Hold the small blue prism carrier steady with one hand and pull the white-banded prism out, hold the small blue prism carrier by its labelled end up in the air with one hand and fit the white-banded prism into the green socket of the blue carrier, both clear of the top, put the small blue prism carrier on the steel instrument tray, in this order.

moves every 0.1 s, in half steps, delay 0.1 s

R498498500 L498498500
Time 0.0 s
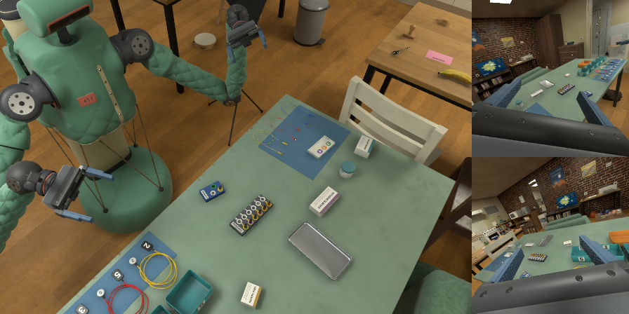C553 R411694365596507474474512404110e277784362 L509686507519507402411542485110e490804584

R498494500 L498492500
R498482502e504486501 L498480502e498486498
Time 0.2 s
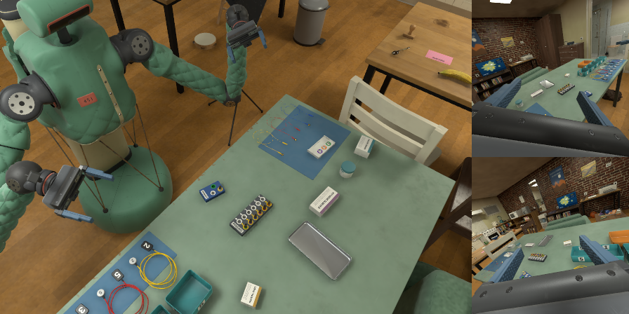C553 R411694365596507474474512404110e277784362 L509686506519507402411542485110e490804584

R498464502e502470502 L498464502e496470499
R496448503e504456501 L496450503e498456498
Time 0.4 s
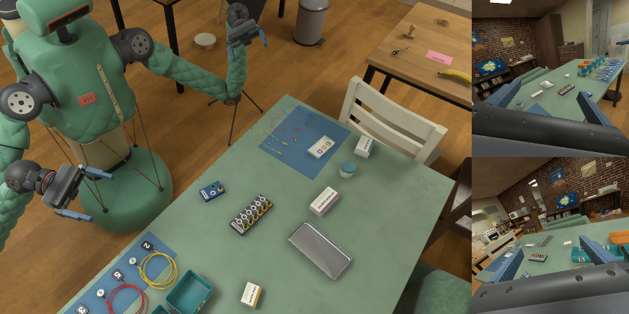C553 R411690365596507474474512404110e277780362 L509682506519507402411542485110e491800584

R496444503e508452497 L496444503e506450499
R498444500e509452494 L498444500e508450499
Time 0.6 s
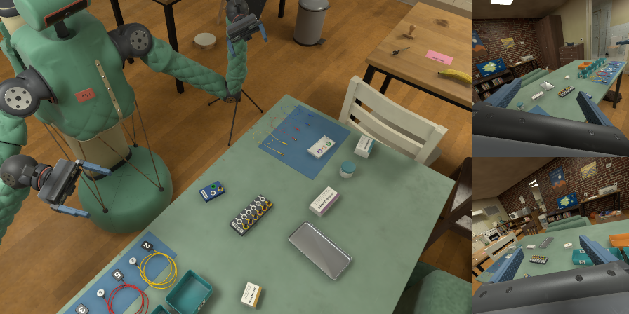C553 R410685365596507474474512404110e277775361 L509676507519507402411542485110e491794584

R500454500e506460499 L498454500e502458498
R498458500e504462501 L498458500e498462498
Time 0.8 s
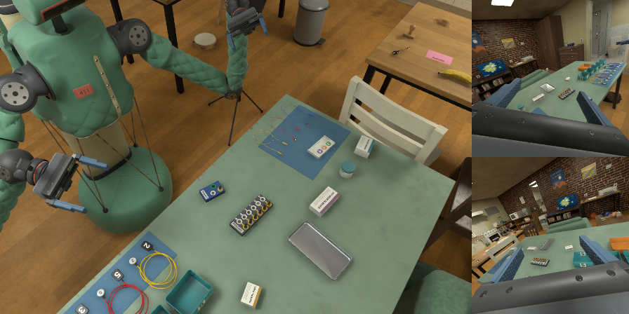C553 R411681365596507474474512404110e277772361 L509672506519507402411542485110e492791584

R498456500e502462502 L498456502e497462496
R496456503e502462502 L498456502e497464496
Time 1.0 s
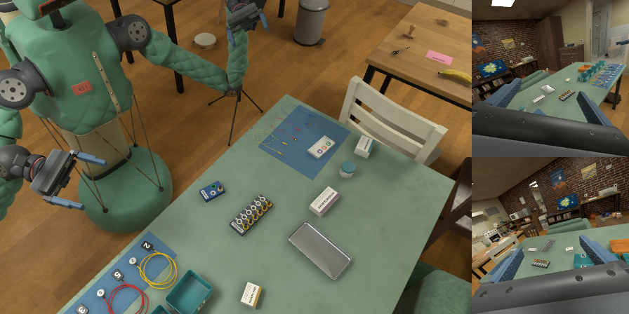C553 R411676365596507474474512404110e278768361 L509668506519507402411542485110e492787585

R498460502e503464504 L498458502e495464497
R498468500e497468509 L498466500e487472496
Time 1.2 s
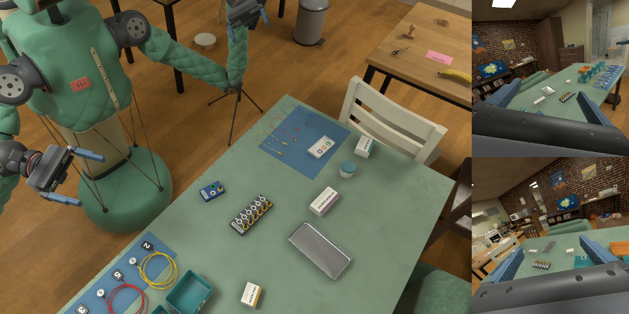C553 R411672365596507474474512404110e277764361 L509664507519507402411542485110e492783584

R498482500e497484507 L496482501
hold
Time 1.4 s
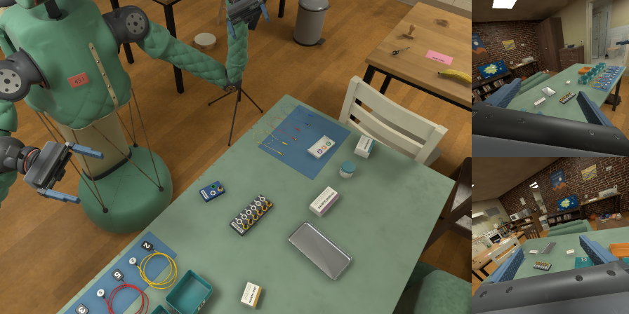C553 R411669365596507474474512404110e277760362 L509661506519507402411542485110e491779584

hold
hold
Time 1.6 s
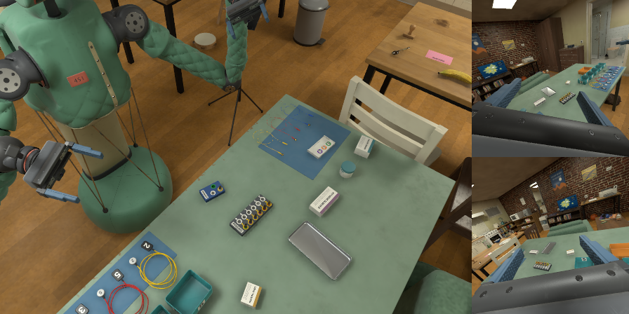C553 R411669365596507474474512404110e276759362 L509661506519507402411542485110e490779584

L498496502
hold
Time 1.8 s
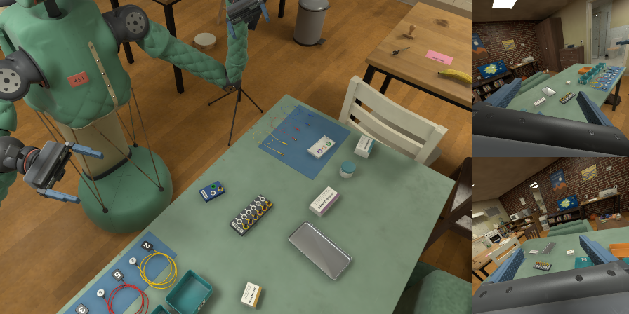C553 R411669365596507474474512404110e277759362 L509661506519507402411542485110e490779584

R503502506500498502500 L495504493502500502500
R512512512501494504500 L492514479509498503495
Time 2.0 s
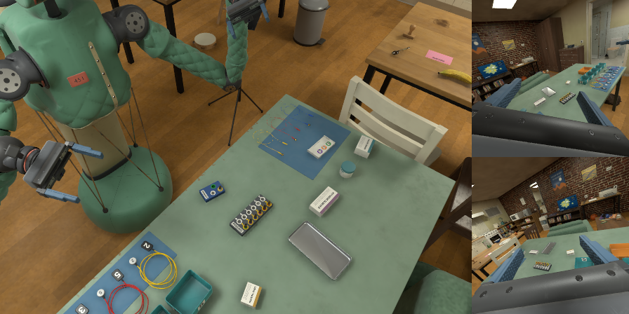C553 R411669365596507474474512404110e277759362 L509661506519507402411542485110e490779584

R526530520499490506500 L489530457517498505500
R535544528499486508495 L483544438524496510488
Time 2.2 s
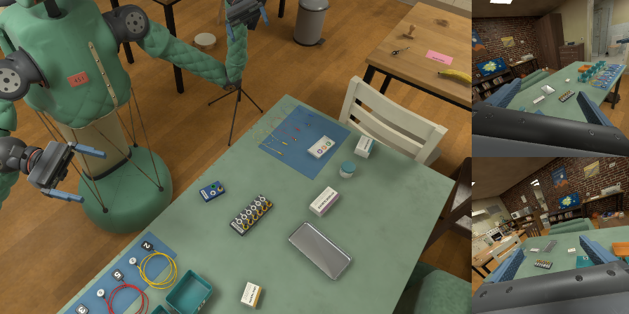C553 R413672366597509477476512404110e277759362 L508663503520511403410542486110e491778585

R545556537500482512500 L479556424529496513500e520472511
R547558541500480514492 L478560419531496513492e527466502
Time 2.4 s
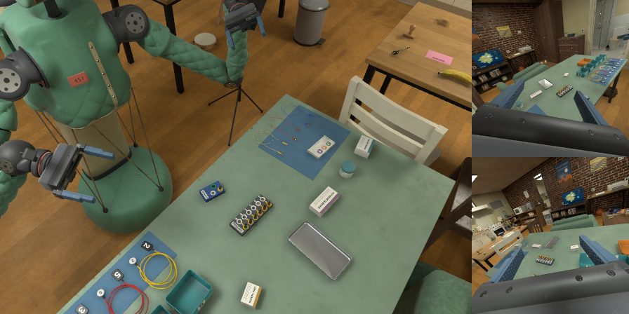C553 R417677370598513483481511402106e278760362 L506669496521522405408539489098e492776587

R547558539498480514500 L476560419532496511500e532460495
R549558538498480513497 L476560419532496511493e536456484
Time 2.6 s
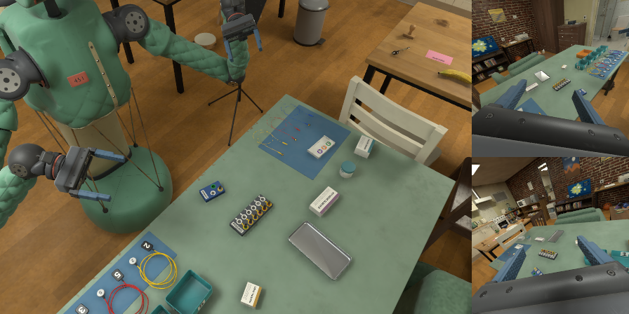C553 R423684374598518490488510401102e280761362 L504676487521533408407535492090e495772588

R549558540498480513500 L474560419533496513500e537458469
R547560541498480514497 L476560421533494513492e537462455
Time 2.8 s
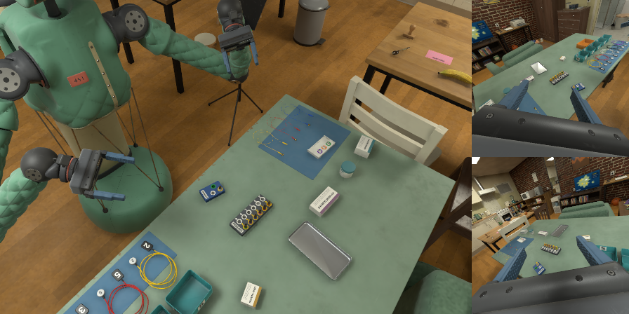C553 R428690378597522496494509401099e283762362 L502682478521545413406532494083e499768587

R547560539498480514500 L476558421532494511500e532464440
R547560539496480513497 L474558419532496511493e535458443
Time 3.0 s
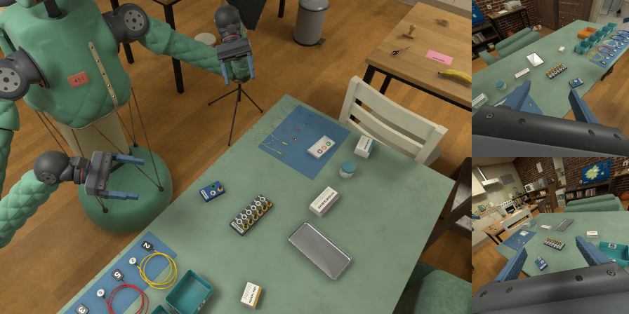C553 R434697382596528503501508400096e286763362 L500689469520556419404529496075e502764583

R546558541496480513500 L472556420533496513500e545432466
R546558541496480513497 L474558421533496513492e547422468
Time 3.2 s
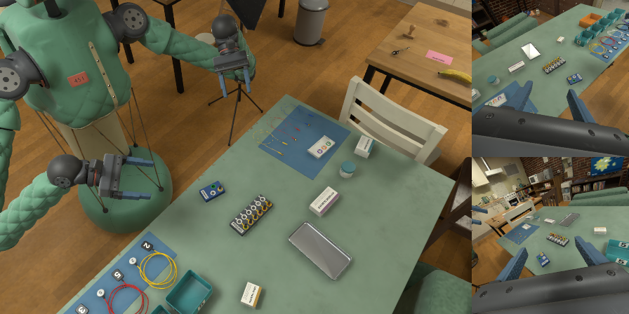C553 R439704386594532510508506401093e290764362 L497696460519566427403525497068e506759577

R545556539496480513500 L477554425530496511500e542422462
R547560537494478513497 L474558421532496511493e537430443
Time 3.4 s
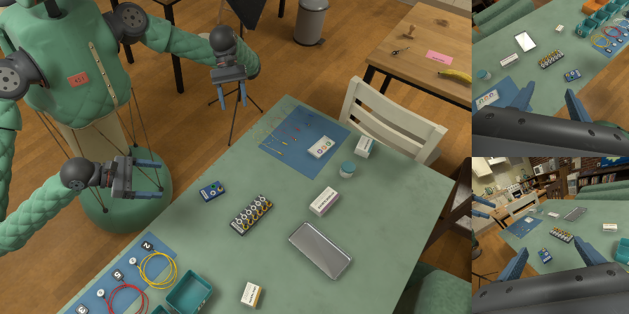C553 R446712391591538518517506402090e296765363 L494704450516577438402520499060e513746572

R543560535494480513500 L475554423532496511500e534424437
R543564537494480513497 L474558421532496511492e531422432
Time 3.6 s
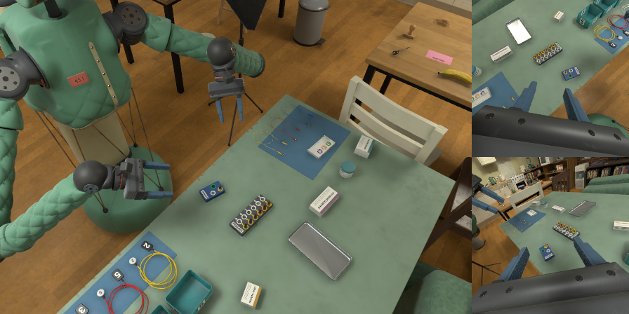C553 R451719395587543524524505403087e300766363 L492710441514584448401516499053e517738565

R541562536494480511500 L475558425532496511500e522436425
R540562534494480511497 L475558427530496511493e517436424
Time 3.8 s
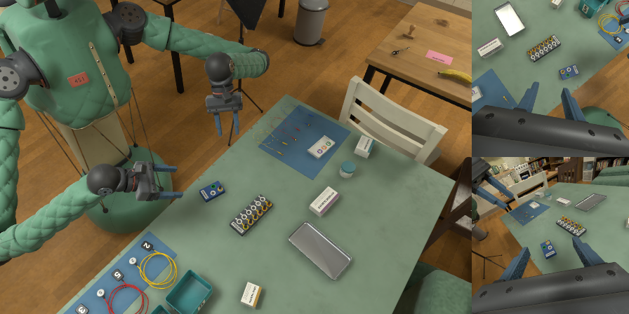C553 R454724398584546528529504404084e303766363 L491716435513589456401514499045e519734562

R538566532492480512500 L476562429530496511500e511442419
R536566532492482512500 L479566437532496511500e504454418
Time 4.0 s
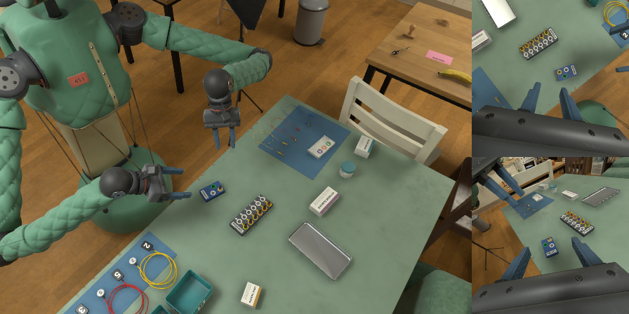C553 R459731401580550533536503407081e307767364 L488722428510594466400510499038e521727554

R534568531492482512500 L478574443532496511500e501456421
R531568525491480510500 L482576452530496509500e498460429
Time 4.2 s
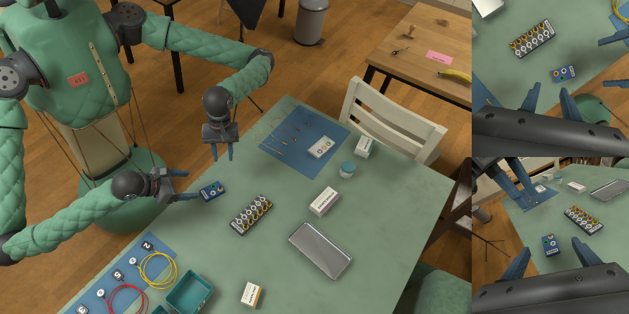C553 R463739404576554536542502409081e311768364 L486730421506598479400506498038e521722546

R522560521493484507500 L487570472526496508500e497468448
R515552516495488507500 L492560487521496507497e496488464
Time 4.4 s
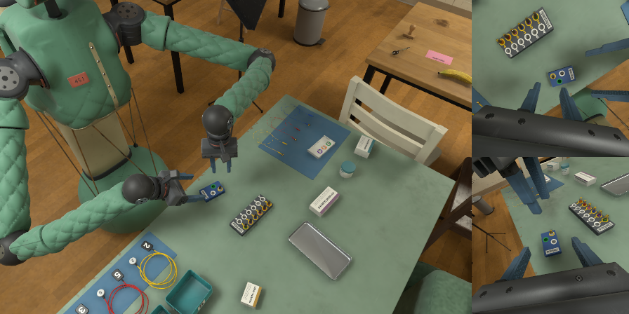C553 R467748407570559541550501413081e316769366 L484741415502600492400502497038e521715536

R508534513495490505500 L496542501515496504500
R505522507497494505500 L497528505509498503497
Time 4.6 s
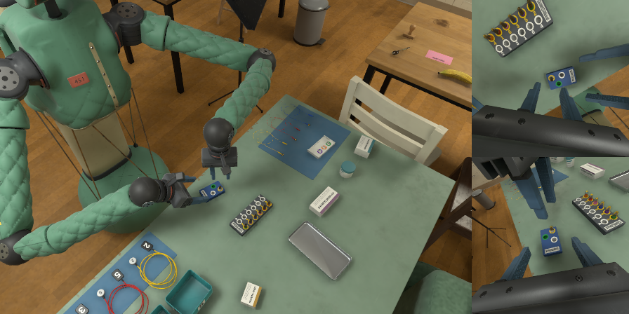C553 R468752408568560542552500415081e317770366 L484745415501600497400501496037e521714535

R503508504498498502500 L498512502
hold
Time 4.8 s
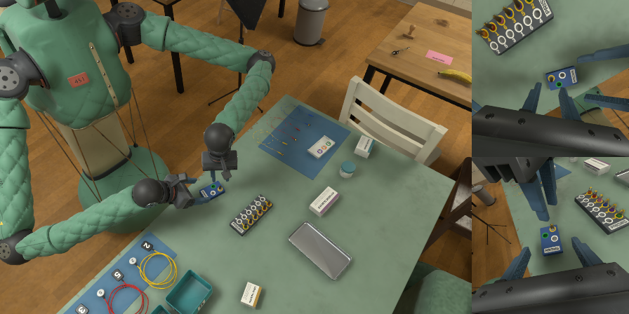C553 R468754408566562543554500416081e318770366 L484748415500600499400500495035e521716534

L498498500500500500500
hold
hold
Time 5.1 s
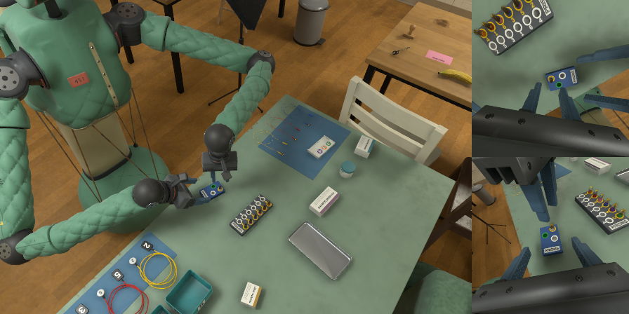C553 R468754409566562543554500416081e318770366 L484748415500600500400500495035e521716534

hold
L498496502
hold
R496496503 L498494502
R496494503 L496492503
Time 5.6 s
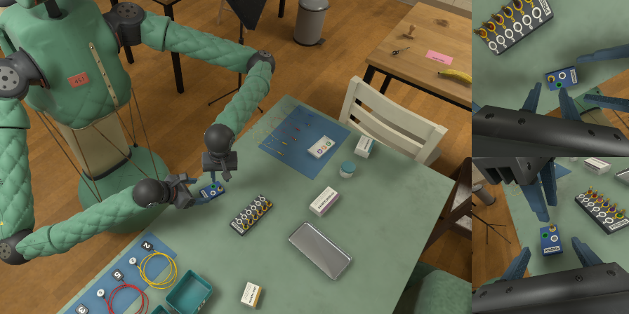C553 R468754409566562542554500416081e318770366 L484748415500600500400500495035e521716534

hold
L498496502
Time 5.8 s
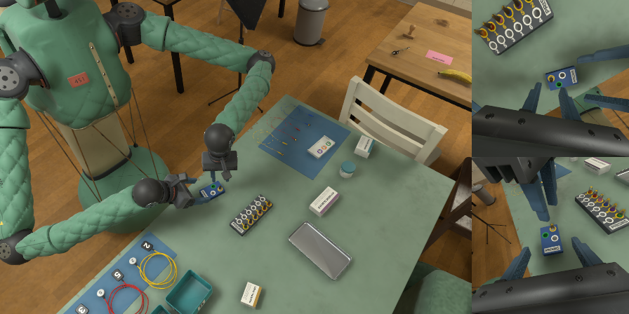C553 R468754409566562542554500416081e318770366 L484748415500600500400500495035e521716534

hold
R498498502500500500495
R501504504 L498502502
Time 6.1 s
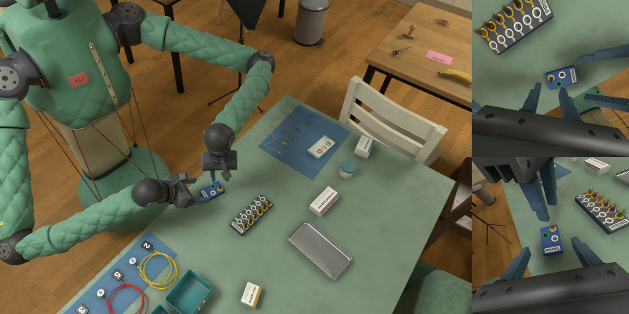C553 R468754409566562542554500416081e318770366 L484748416500600500400500495035e521716534

R505514505500500500497 L498510502500500500497
R510524509 L498522500
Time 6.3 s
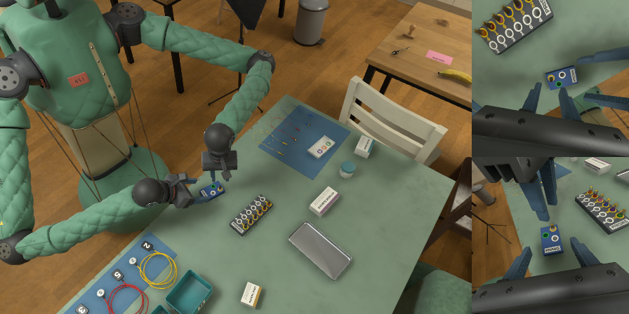C553 R468754409566562543554500416074e318771367 L484748416500600500400500495035e521716534

R512534510498500500496 L498532500
R512534510 L496538501500502500500
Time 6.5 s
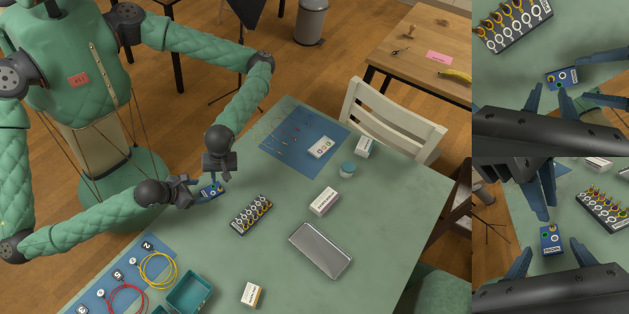C553 R469757409566562543554500416074e318771367 L484750416500600500400500495032e521717534

R510528509500500500497 L496536503502502500496
R507520507 L498532500
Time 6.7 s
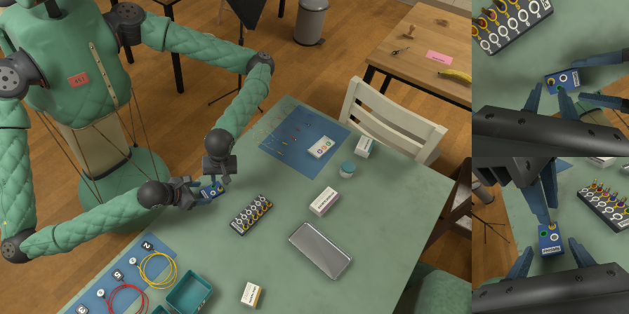C553 R471761410566562542554500416070e319773369 L484755416500600500400500496032e520719535

R505512505500500500493 L498526500
R501504504 L498518502
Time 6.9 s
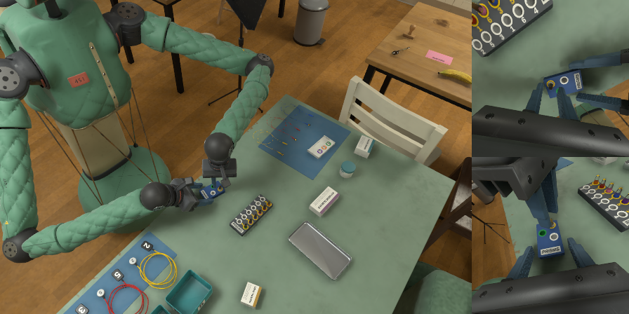C553 R472764411566562542554500416060e319774370 L483759415500600501400500496028e520721535

L498510502
L498504500
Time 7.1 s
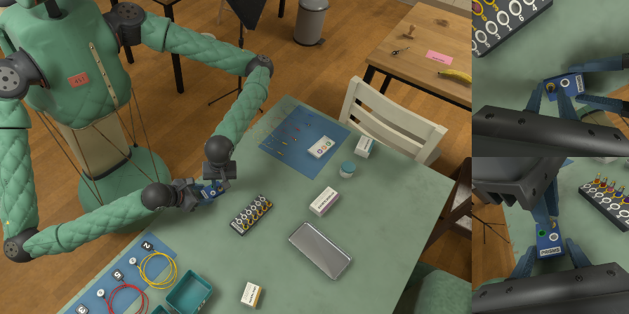C553 R472764411566562542554500416060e319774370 L483761416500600501400500496028e520722535

L498500500500500500497
hold
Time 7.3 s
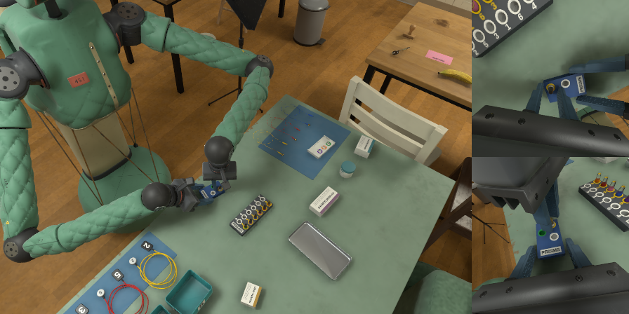C553 R472764411566562542554500416060e319774370 L483762415500600500400500496028e519722535

R498498500500500500460
R498498502500500500460
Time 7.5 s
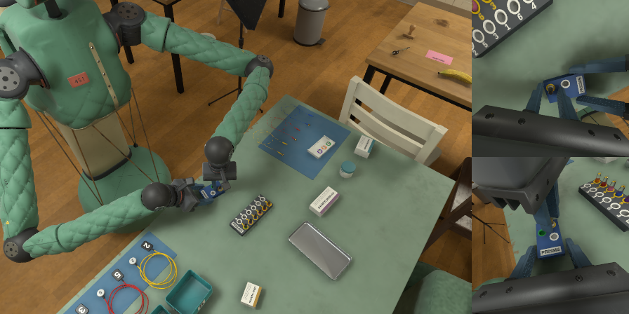C553 R472764411566562542554500416060e319774370 L483762415500600501400500496025e520722535

R500498502500500500460
R500498502500500500490
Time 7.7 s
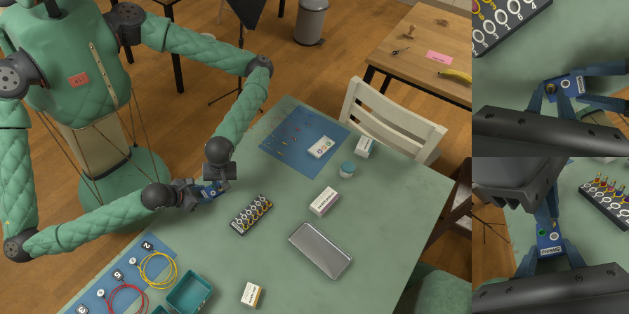C553 R472764411566562542554500416050e319774370 L483762416500600501400500496025e520722535

R498496500500500500490
R498496500500500500490
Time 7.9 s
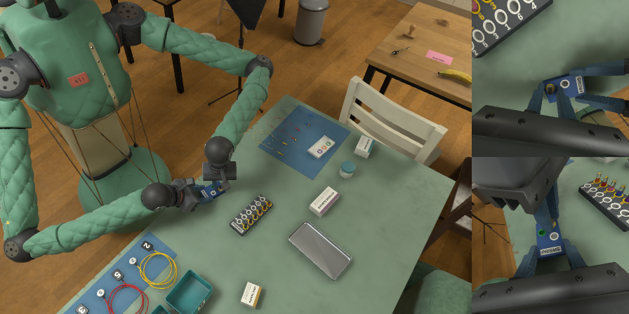C553 R472764411566562542554500416049e319774370 L483762416500600501400500496025e520722535

hold
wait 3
L500500502498498500497
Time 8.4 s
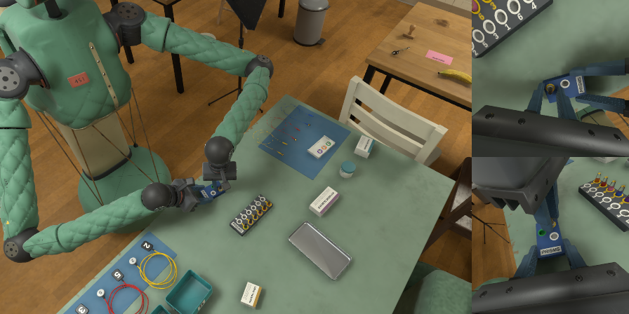C553 R472764411566562542554500416049e319774370 L483762416500600501400500496025e519722535

L500502502498498500493
hold
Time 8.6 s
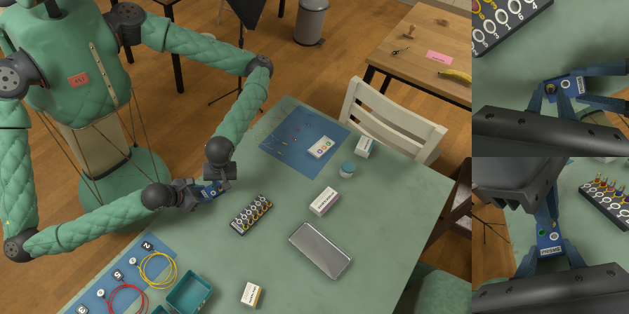C553 R472764411566562542554500416049e319774370 L484762416500600500400500495018e520723536

L498498500
L498498500500500500482
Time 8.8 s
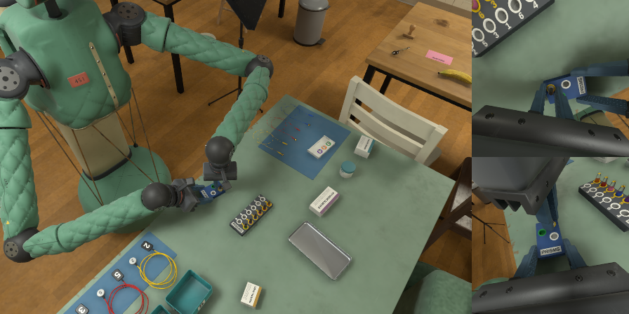C553 R472764411566562542554500416049e319774370 L484762416500600500400500495018e520723536

hold
hold
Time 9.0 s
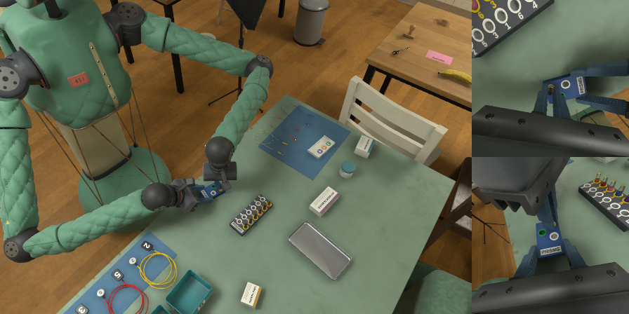C553 R472764411566562542554500416049e319774370 L484762416500600500400500495011e519723535

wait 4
L498494500
L498490500
L498484500
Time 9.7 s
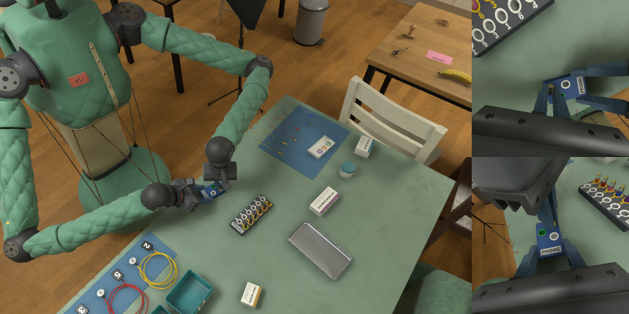C553 R472764411566562542554500416049e319774370 L484762416500600500400500495011e519723535

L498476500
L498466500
